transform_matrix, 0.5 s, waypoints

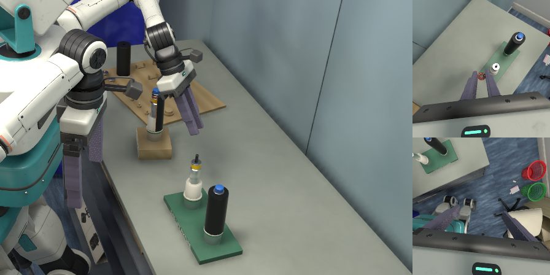R 300 -280 1151, 0 0 -100, 0 -100 0, 128. L 460 185 989, 44 -11 -89, -24 -97 0, 23. Base. Camera 557 -1138 1864, -4 83 -56, 99 12 10
right matrix: 1.000 0.000 0.000 0.300 0.000 -1.000 0.000 -0.280 0.000 0.000 -1.000 1.151; gripper: 0.128
left matrix: 0.868 -0.239 0.435 0.460 -0.215 -0.971 -0.105 0.185 0.448 -0.002 -0.894 0.989; gripper: 0.023
base: 0.000 0.000 0.000

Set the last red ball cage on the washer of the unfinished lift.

right matrix: 1.000 0.000 0.000 0.300 0.000 -1.000 0.001 -0.279 0.000 -0.001 -1.000 1.152
left matrix: 0.865 -0.245 0.438 0.476 -0.217 -0.970 -0.113 0.123 0.452 0.003 -0.892 0.975; gripper: 0.016
base: 0.000 0.000 -0.001
